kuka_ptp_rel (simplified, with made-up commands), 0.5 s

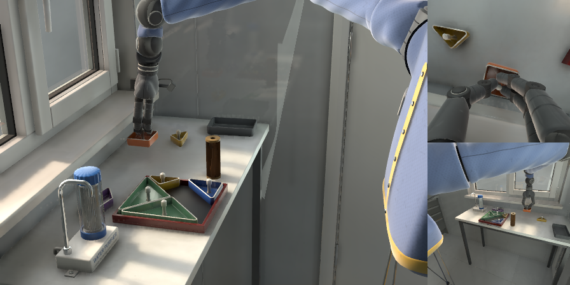R joints 110 54 -121 86 -70 7 24, 853 -539 101, 12 -3 -99, -12 99 -5, 0, tips 0 -13 176, 15 4 175, -15 14 178. Torso joints 610. Base. Camera 282 1115 746, 20 -91 -37, -98 -20 -2

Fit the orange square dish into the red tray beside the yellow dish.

PTP_REL {A1 2.03, A2 2.75, A3 0.87, A4 14.18, A5 0.99, A6 -2.44, A7 -4.01}
